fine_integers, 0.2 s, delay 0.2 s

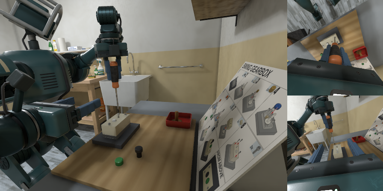R 411 -263 1051, 17 99 0, 99 -17 0, 76. L 416 -52 1088, -1 1 -100, 76 64 0, 29. Base. Camera 641 -580 1159, -20 94 -26, 98 20 -6
41086,-26292,105124,-13368,-11219,-13308,7642,41576,-5207,108771,-13198,-28386,-106,2879,0,0,0

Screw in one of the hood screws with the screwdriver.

41086,-26287,105105,-13371,-11220,-13309,7642,41476,-5416,108831,825,-31244,68,76,-2,-14,-1
